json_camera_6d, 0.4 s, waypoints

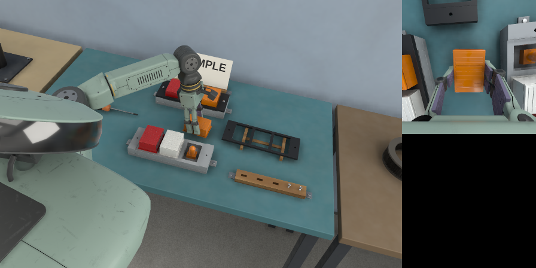R -15 -37 1258, 11 76 64, -34 64 -69, 55. Base. Camera 894, 10 -71 -70
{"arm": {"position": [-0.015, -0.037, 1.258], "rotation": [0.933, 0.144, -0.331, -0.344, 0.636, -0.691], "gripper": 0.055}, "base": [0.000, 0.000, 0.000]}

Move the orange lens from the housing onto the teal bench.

{"arm": {"position": [-0.016, -0.032, 1.263], "rotation": [0.931, 0.135, -0.339, -0.344, 0.636, -0.691], "gripper": 0.051}, "base": [0.000, 0.000, 0.000]}
